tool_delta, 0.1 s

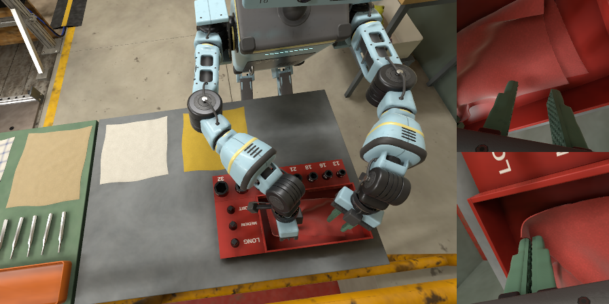R 127 736 60, 10 92 -37, -5 37 93, 2. L 285 722 90, -21 94 -26, 78 0 -63, 34. Base. Camera 775, -5 91 41, 100 6 0

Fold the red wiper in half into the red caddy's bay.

R500500500500500500498 L502500511499500499500 B500500500
